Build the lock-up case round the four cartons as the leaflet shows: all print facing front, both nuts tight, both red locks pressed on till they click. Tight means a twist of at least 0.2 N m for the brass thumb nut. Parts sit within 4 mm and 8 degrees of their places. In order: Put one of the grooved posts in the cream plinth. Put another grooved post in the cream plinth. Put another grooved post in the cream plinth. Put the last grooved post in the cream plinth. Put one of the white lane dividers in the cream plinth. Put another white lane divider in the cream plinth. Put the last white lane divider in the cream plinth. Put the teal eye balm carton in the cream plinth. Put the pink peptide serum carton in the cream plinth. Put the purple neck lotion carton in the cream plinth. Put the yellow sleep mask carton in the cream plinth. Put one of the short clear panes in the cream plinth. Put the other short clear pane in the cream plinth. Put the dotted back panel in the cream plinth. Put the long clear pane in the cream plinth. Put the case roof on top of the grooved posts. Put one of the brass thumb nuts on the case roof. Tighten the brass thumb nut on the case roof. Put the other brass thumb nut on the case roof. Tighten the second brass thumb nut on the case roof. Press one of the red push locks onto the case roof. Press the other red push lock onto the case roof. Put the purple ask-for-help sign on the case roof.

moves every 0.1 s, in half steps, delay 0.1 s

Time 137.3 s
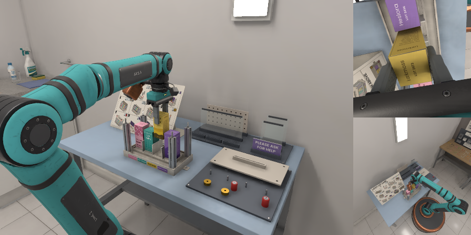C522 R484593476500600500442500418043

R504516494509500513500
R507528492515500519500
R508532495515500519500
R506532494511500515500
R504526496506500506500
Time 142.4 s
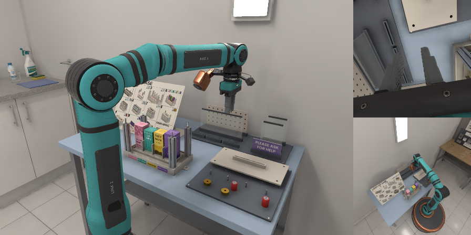C522 R558587486499600500443500418028

R667514522
R661518521
R653520523500498498500
R633522519
R609522516
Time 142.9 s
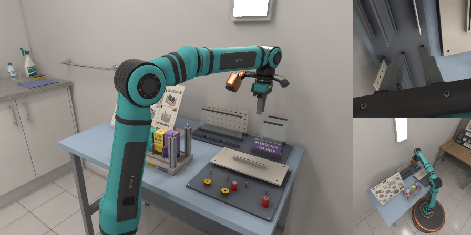C522 R592591491499600500443500418028

R577520511
R550518508
R526512504
hold
hold
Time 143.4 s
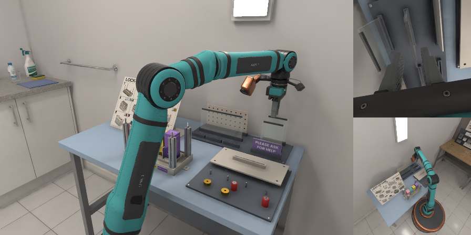C522 R606595493500600500443500418028

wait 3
R496496500
hold
hold
R498510500
R500526502
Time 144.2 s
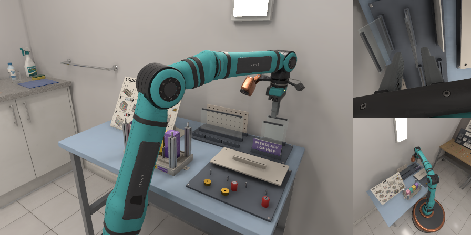C522 R606595493500600500443500418028

R502544504
R502556504
R500556502
R498552500
R496540498
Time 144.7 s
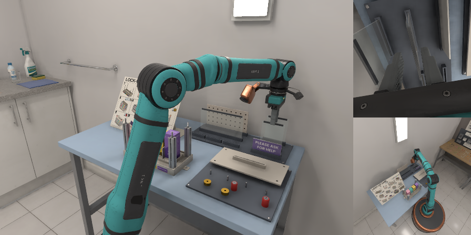C522 R607605494500600500443500418028

R496528498
R498516498
hold
R498500500
R496496500500500500472
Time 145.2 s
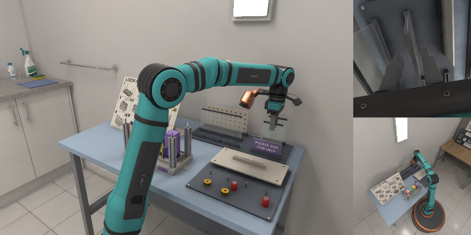C522 R607610493500600500443500418028

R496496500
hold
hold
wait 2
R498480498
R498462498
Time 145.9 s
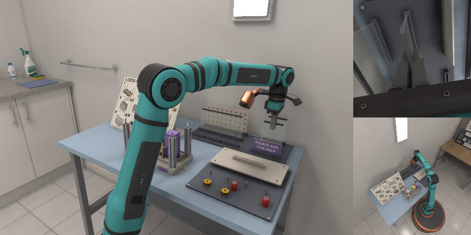C522 R607610494500600500443500418003

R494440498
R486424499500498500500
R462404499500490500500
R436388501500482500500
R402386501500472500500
